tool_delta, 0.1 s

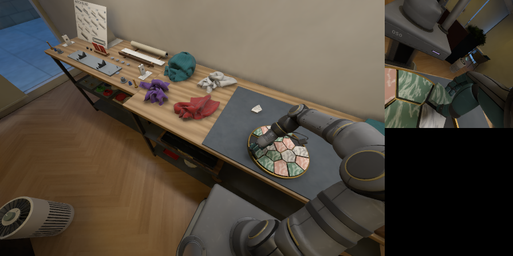R 295 579 281, 0 100 0, -95 0 -32, 30, tips 13 18 105, 18 60 105, 3 60 105. Base. Camera 636, 0 82 57, 100 0 0

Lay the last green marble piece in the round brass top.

R500502500507499501485t501510498i500492498m500498500 B500500500
